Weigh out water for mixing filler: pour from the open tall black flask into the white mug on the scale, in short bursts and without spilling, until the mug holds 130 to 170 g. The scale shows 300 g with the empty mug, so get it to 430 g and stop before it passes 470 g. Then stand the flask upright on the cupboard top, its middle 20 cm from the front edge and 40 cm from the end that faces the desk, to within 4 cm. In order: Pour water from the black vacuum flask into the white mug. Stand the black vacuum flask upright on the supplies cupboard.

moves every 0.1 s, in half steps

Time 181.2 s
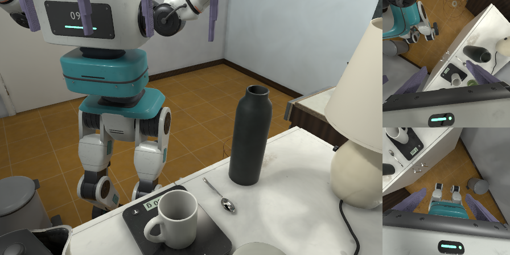C533 R427540413500600500402500520128e357486438 L498540402500600500598500480128e547495454

hold
R503502498 L501506502501496502500
R508504494499500498500 L505514504503490508500
R512506489496498495500 L510524507505484514500
R515508486497498492500 L514530512505478516500
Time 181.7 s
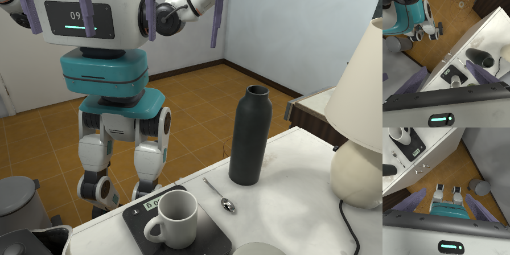C533 R429541412502600499402502519128e358486437 L499543403494600502599506488128e551500454

R518510484497498492500 L516534515506474518500
R520510483497498492500 L520536517509474518500e540576510
R522510483497498492500 L522534516510474520500e535576514
R521512482495498494500 L521530514509474518500e529574516
R520512483494498492500 L521526514509478516500e521560522
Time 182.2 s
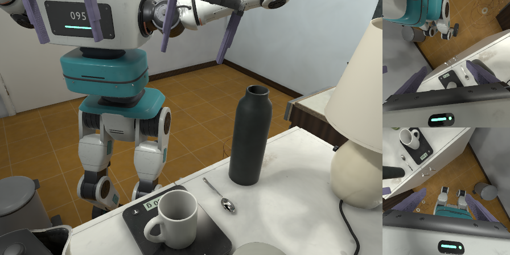C533 R435544407510599495402510517128e358489435 L505553408473596505595526516128e561521458

R518510484496498491500 L518524514508480514500e512532539
R518510484497500492500 L519522516507480512500e502498566
R520510483495500494500 L525524516508478514500e494482579
R521510482495498494500 L530526517510476517500
R521510482496498491500 L533526518510474517500
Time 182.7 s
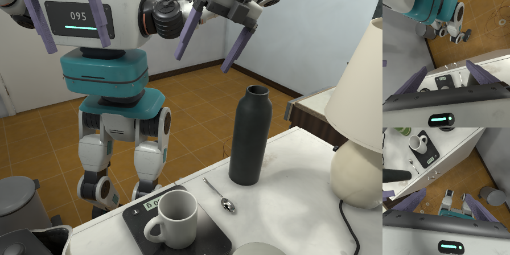C533 R440547403516598492403517515128e359491432 L510559412458591505586537535128e562523475

R520510483496498491500 L533526518509472518500
R518510484495498494500 L534524519509472518500
R521510484495498494500 L537522520512472519500
R521510482496498491500 L540522517512472519500
R521512482496498491500 L540522517510472517500
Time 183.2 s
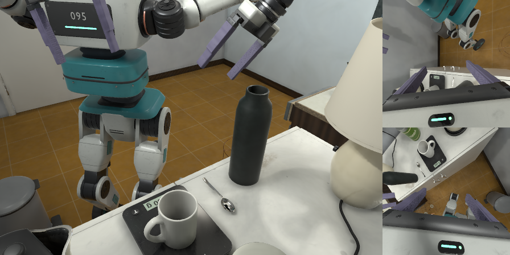C533 R446550398524596489404525512128e359494430 L520565417441581500564547560128e558522491

R520510483497498492500 L540520517512472516500
R521510484495498494500 L542518516513472518500
R521510482494498492500 L543518518513472518500
R520510483496498491500e502504496 L542518516512472516500
R520510483497498492500 L544518515512472516500
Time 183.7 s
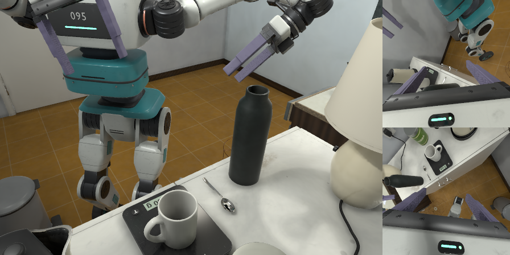C533 R452553393532594485406534509128e360496428 L533571422428568489533548581128e554523499

R520510483495498494500 L545518514512472516500
R520510483495498494500 L544516512512472516500
R520510483496498491500 L543516510512472516500
R520510483496500491500 L543516508513472518500
R520510483497498492500 L541516504513472518500
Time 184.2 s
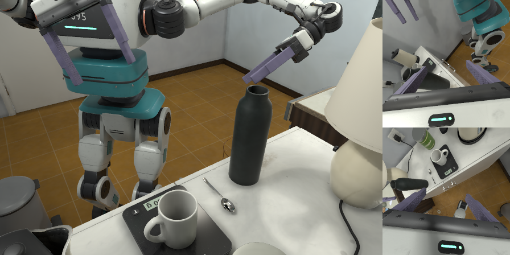C533 R458556388539590482409541506128e360499426 L546576425422557475501541591128e554525501

R520510483497498492500 L540516503512472516500
R520510483494498492500 L538518501511472514500
R520510483494498492500 L536518498514470515500
R521510484497498492500 L532518493514470515500
R520510483497498492500 L530520490512470513500
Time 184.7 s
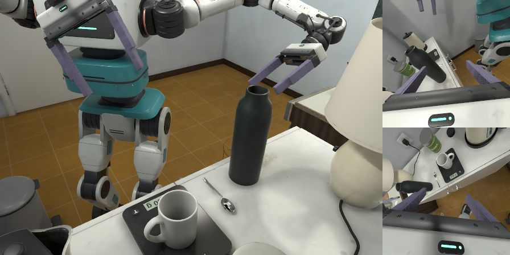C533 R463559383546587480412547503128e361503423 L556580424423549459469528591128e554527501

R520510483496498491500 L525522486512470513500e502500499
R520510483496500491500 L520522480512470513500e500498500
R520510483495500494500 L512526473512470513500e498502504
R520508483495498494500 L505530466511468512500e496502508
R520508483496498491500 L496532458511468512500
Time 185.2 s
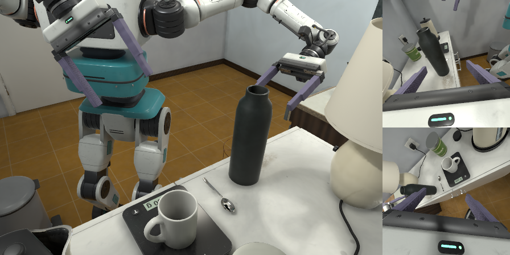C533 R468561379552583477415553500128e363507421 L559587418430545444444513582128e554528502

R520510483496498491500 L484534449511468512500
R518510484495498494500 L475536444509470508500
R516508485496498495500 L472534446508474507500
R513504488498500494500 L471528454506480505500
R510504490498500494500 L472524463504484502500
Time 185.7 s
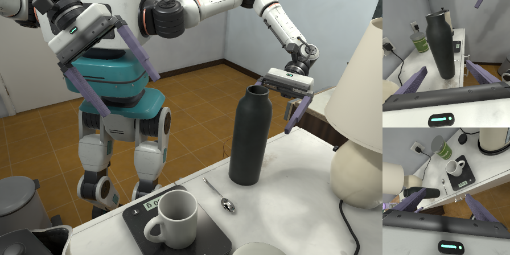C533 R473563375557578476419559497128e364511419 L553596404442545432424501565128e554528503

R506504495 L482514476501490502500
L493504490
hold
L500500500
hold
L492508489
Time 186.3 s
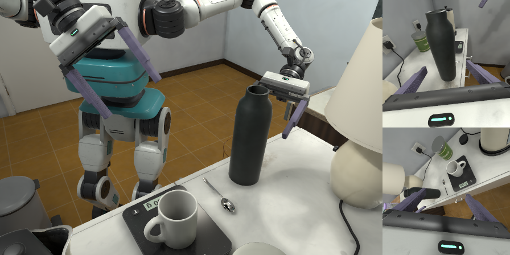C533 R474564374558577475420559496128e364511418 L551598401445545430421500562128e554529503

L476520468
L460530447
L452536436
L452536439
L459534448
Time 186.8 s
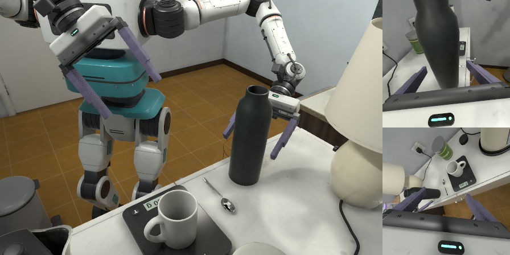C533 R474564374558577475420559496128e364511418 L540606387445545430421500562128e559534494

L466526458500500500480
L475520466
L484512479
hold
hold
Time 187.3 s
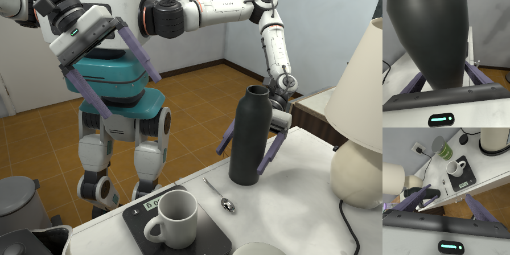C533 R474564374558577475420559496128e364511418 L534611379445545430421500562108e562538487

L500500500502498499460
L500500500500500500460
L500500500500500500460
L500500500500500500490
L501500502500500500490
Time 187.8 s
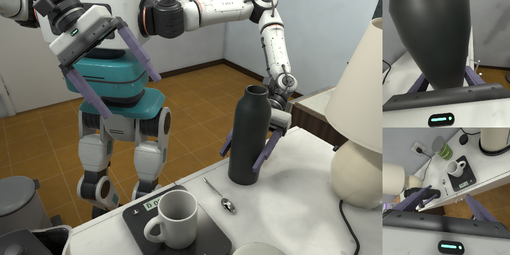C533 R474564374558577475420559496128e364511418 L534611379445545430421500562085e562537487

L500500500500500500490
hold
hold
hold
hold
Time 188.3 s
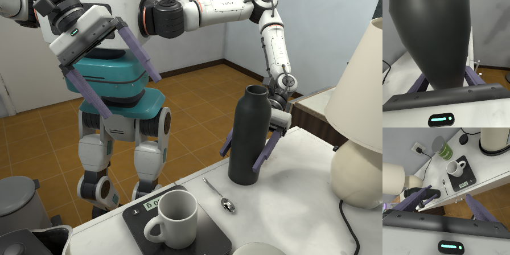C533 R474564374558577475420559496128e364511418 L534611379445545430421500562085e562537487

L502482493498498497500
L504466482495494494500
L507454462492488489500
L510456447488484484500
L514466439486482478500
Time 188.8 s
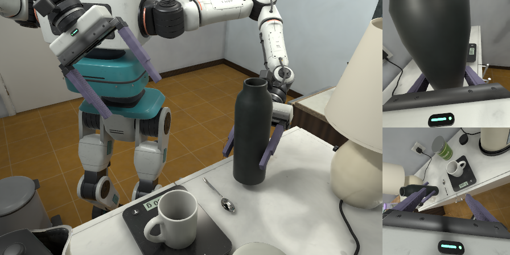C533 R474564374558577475420559496128e364511418 L536604371455545423417510554085e561536488

L515476436488478477500
L515480436488478477500
L516484441486478475500
L517488442488478474500
L516490445490478473500
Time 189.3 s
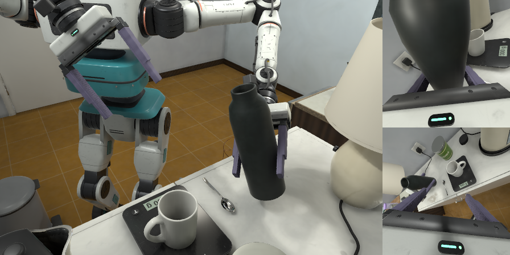C533 R474564374558577475420559496128e364511418 L541600354484542411413536533085e563539481

L513492448492480473500
L514494452494480472500
L514496455493480470500e506514438
L515496456493480470500e501518434
L514494459496480471500e499514431
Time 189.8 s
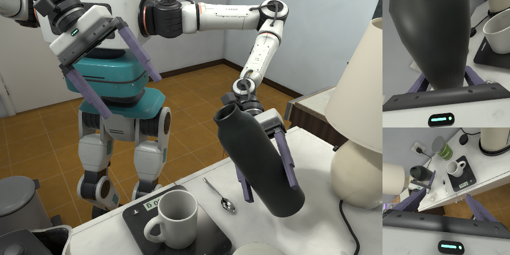C533 R474564374558577475420559496128e364511418 L545599342510537408420558515085e565542464

L512498463498482471500
L510496467499484468500
L510498470499484468500
L508498474499486468500
L507498480500490467500
